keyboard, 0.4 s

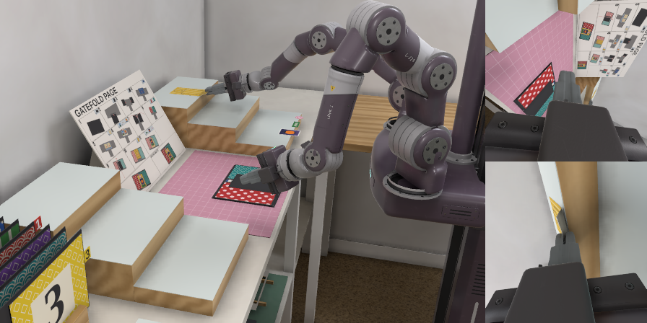R -106 564 1843, -93 29 24, 28 96 -7, 2. L 22 557 1133, -67 50 54, -39 -87 32, 0. Base. Camera 713, 1 41 91, 100 -2 0

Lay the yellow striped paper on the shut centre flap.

R> a1 r3 x2
